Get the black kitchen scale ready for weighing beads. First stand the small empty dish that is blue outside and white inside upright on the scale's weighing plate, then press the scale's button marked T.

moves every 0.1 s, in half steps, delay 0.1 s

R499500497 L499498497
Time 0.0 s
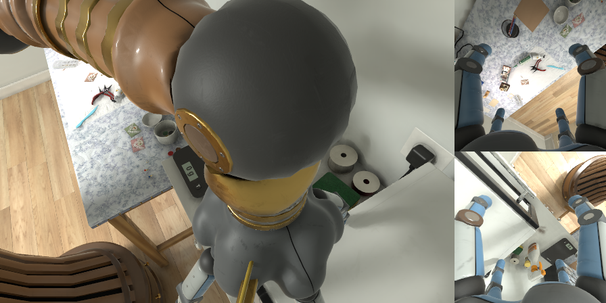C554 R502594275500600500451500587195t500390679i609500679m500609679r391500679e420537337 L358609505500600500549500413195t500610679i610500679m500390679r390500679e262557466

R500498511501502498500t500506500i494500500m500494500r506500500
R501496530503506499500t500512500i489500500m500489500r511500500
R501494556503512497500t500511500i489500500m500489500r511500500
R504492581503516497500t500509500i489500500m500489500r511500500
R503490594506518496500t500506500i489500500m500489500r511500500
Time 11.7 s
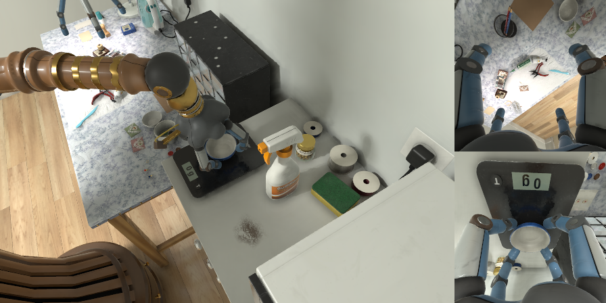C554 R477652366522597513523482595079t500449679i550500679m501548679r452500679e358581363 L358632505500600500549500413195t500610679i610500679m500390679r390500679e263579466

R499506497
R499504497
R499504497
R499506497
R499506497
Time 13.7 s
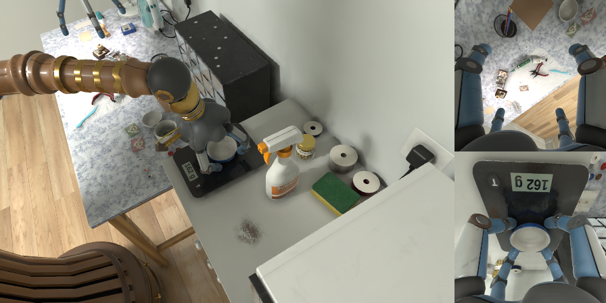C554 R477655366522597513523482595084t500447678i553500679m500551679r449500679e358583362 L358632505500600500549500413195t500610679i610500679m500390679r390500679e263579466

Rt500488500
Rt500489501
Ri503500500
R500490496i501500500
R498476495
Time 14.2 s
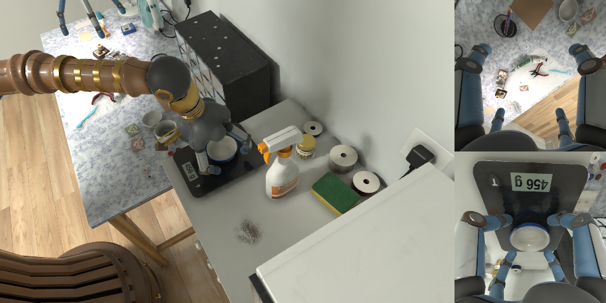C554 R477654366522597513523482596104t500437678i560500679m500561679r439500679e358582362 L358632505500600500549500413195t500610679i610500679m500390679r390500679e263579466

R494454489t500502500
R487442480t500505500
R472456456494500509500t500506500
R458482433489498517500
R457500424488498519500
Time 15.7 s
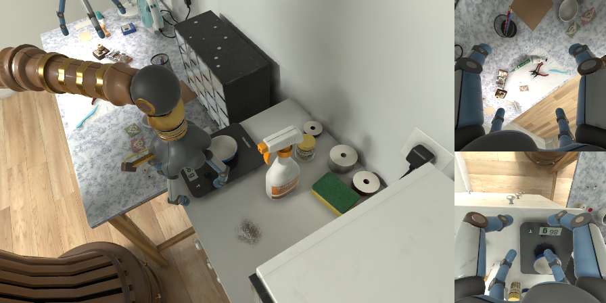C554 R461649340500600500524500597102t500439679i561500679m500561679r439500679e360577363 L358632505500600500549500413195t500610679i610500679m500390679r390500679e263579466

Rt500524504i500501505m500497505r503501505
Rt500551500i483503509m499482509r518502509
Rt500571488i475504509m499474509r526503509
Rt500567476i473504505m499481506r519503506
Rm500483501r517502501
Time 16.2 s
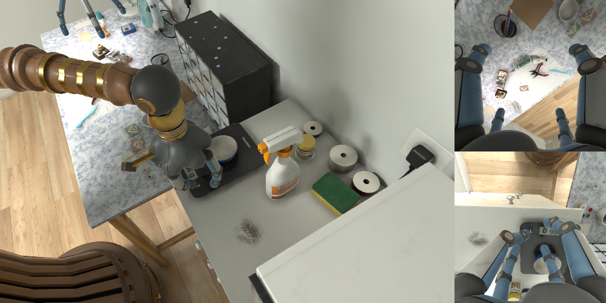C554 R461649340500600500524500597026t500500678i547503689m499546690r454502690e360577363 L358632505500600500549500413195t500610679i610500679m500390679r390500679e263579466

Rt500517488i490501500
Rt500499500i498500499m500495499r505500499
Rt500491507i488499490m500493492r512499490
Rt500485511i492497474m500492474r507498474
Rt500482512i498496453m501495452r503497453
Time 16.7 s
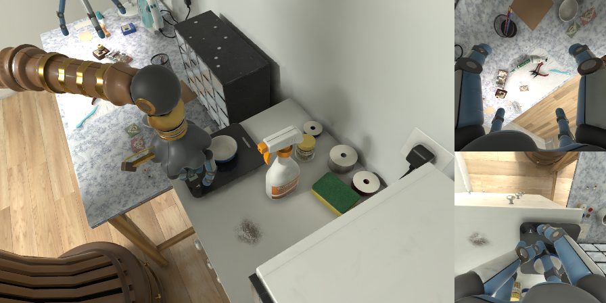C554 R461649340500600500524500597000t500521666i526505684m499530686r473503684e360577363 L358632505500600500549500413195t500610679i610500679m500390679r390500679e263579466

Ri510496454m501505452r491498454
Rt500484510i514498470m501497463r488499472
Rt500490505m500507485r490499488
Ri505500497m500505495
Rt500495503r498500497
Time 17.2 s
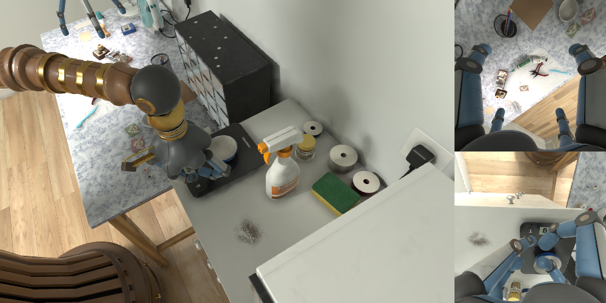C554 R461649340500600500524500597009t500503677i533500633m500532634r467500634e360577363 L358632505500600500549500413195t500610679i610500679m500390679r390500679e263579466

R500502496
R500506496
R500510496
R498510495
R498510495
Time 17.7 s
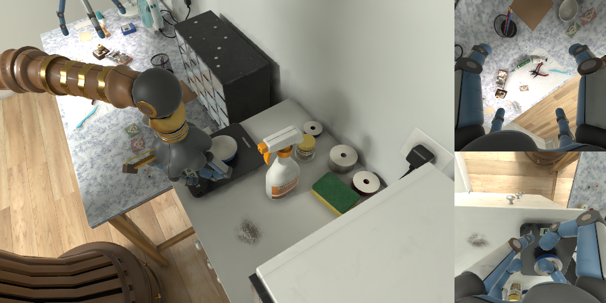C554 R461650340500600500524500597015t500500679i534500633m500535632r466500632e360578363 L358632505500600500549500413195t500610679i610500679m500390679r390500679e263579466

R497510497
R499510497
R499510497
R500510496
R500510496
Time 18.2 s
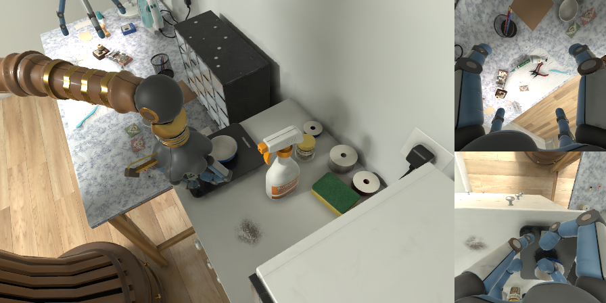C554 R461654340500600500524500597015t500500679i534500633m500535632r466500632e360579363 L358632505500600500549500413195t500610679i610500679m500390679r390500679e263579466

R500508496
R499508497
R499508497
R499506497
R500506496
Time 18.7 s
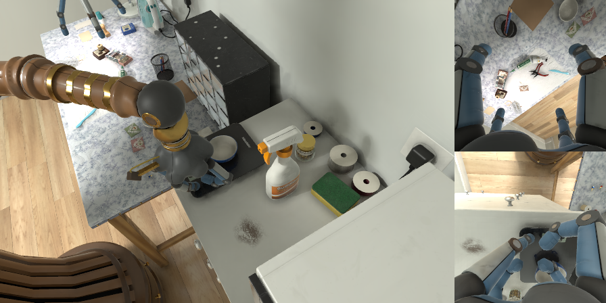C554 R461656340500600500524500597015t500500679i534500633m500535632r466500632e360581362 L358632505500600500549500413195t500610679i610500679m500390679r390500679e263579466

R498506495
R499508497
R499508497
R499498497t500498501
hold
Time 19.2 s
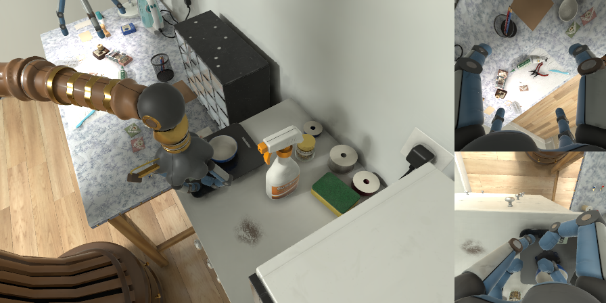C554 R461657339500600500524500597013t500502678i534500633m500535632r466500632e360581362 L358632505500600500549500413195t500610679i610500679m500390679r390500679e263579466

Rt500497502
hold
hold
hold
R499486497t500497501
R497466497
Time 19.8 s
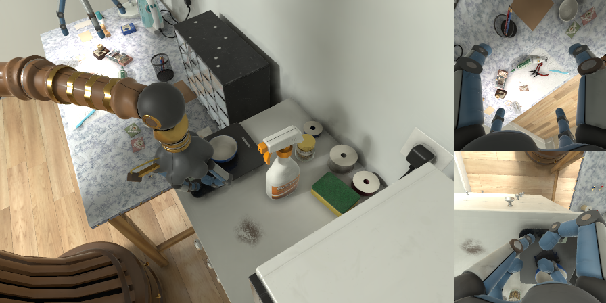C554 R461657340500600500524500597014t500501679i534500633m500535632r466500632e360581362 L358632505500600500549500413195t500610679i610500679m500390679r390500679e263579466

R491444494t500499500
R487428490t500501500
R474426483t500502499
R466430478
R466442478
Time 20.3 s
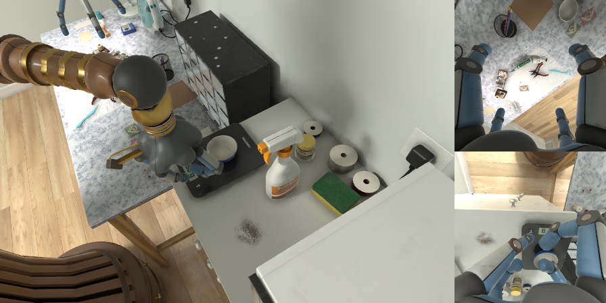C554 R457640337500600501524499597015t500500679i534500633m500535632r466500632e357572364 L358632505500600500549500413195t500610679i610500679m500390679r390500679e263579466

R470454479
R476468484e487492501
R483478489
R492488493
hold
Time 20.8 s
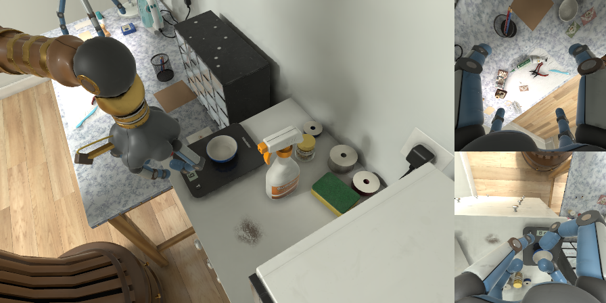C554 R450630334500600501524499597015t500500678i534500633m500535632r466500632e351567364 L358632505500600500549500413195t500610679i610500679m500390679r390500679e263580466

hold
hold
hold
Rt500494503i501500504m500501505r498500505
Rt500467511i512500525m500511526r488500526
Rt500429511i540500544m500540544r460500544
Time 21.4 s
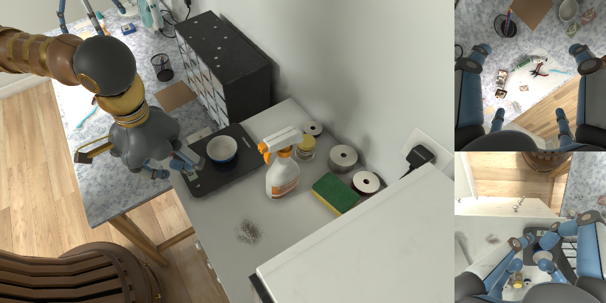C554 R450630334500600500524500597019t500497680i535500635m500535635r465500635e351567364 L358632505500600500549500413195t500610679i610500679m500390679r390500679e263580466

Rt500415502i560500540m500559540r440500540
Rt500423490i558500522m500558522r442500522
Rt500455488m500535505
Ri520500498m500520498r480500498
Rt500494497r491500498
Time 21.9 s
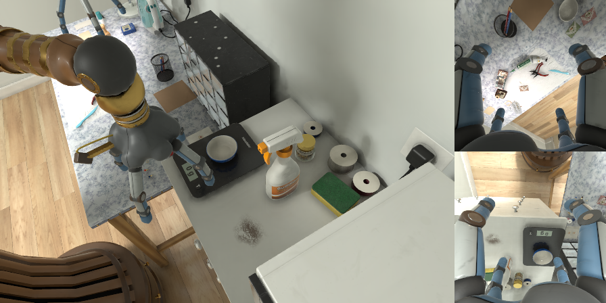C554 R450630334500600500524500597190t500393680i603500680m500603680r397500680e351567364 L358632505500600500549500413195t500610679i610500679m500390679r390500679e263580466

hold
hold
hold
hold
Rt500501500
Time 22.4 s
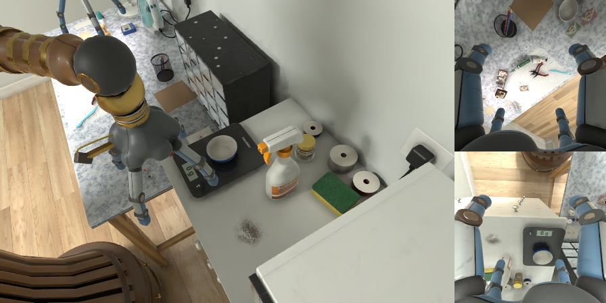C554 R450630334500600500524500597195t500390679i610500679m500610679r390500679e351567364 L358632505500600500549500413195t500610679i610500679m500390679r390500679e263580466

hold
hold
hold
hold
hold
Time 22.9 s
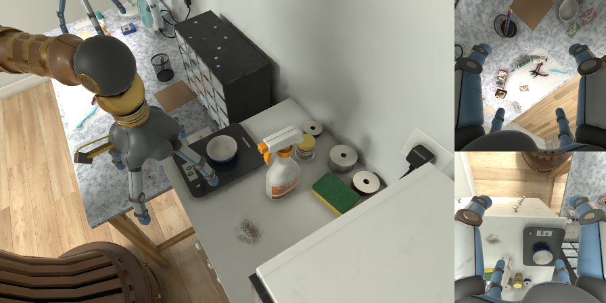C554 R450630334500600500524500597195t500391679i610500679m500610679r390500679e351567364 L358632505500600500549500413195t500610679i610500679m500390679r390500679e263580466

done
